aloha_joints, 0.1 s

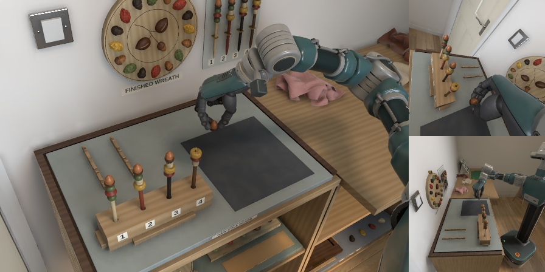R joints 89 62 -63 117 79 -85 38, 507 -181 223, 0 0 -100, 96 27 0, 10, tips 15 34 124, 24 60 126, 6 58 125, -10 43 56, -22 42 51. Torso joints 580. Base. Camera 224 427 785, 33 -66 -67, -87 -49 5
[1.561, 1.079, -1.099, 2.042, 1.375, -1.483, 0.660, 0.10, 0.015, 0.034, 0.124, 0.024, 0.060, 0.126, 0.006, 0.058, 0.125, -0.010, 0.043, 0.056, -0.022, 0.042, 0.051, 0.580, 0.000, 0.000, 0.000]

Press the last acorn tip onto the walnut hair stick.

[1.731, 0.986, -1.272, 2.017, 1.394, -1.455, 0.762, 0.00, 0.017, 0.046, 0.121, 0.022, 0.051, 0.123, 0.006, 0.055, 0.124, -0.011, 0.043, 0.056, -0.021, 0.041, 0.051, 0.576, 0.000, 0.000, 0.000]
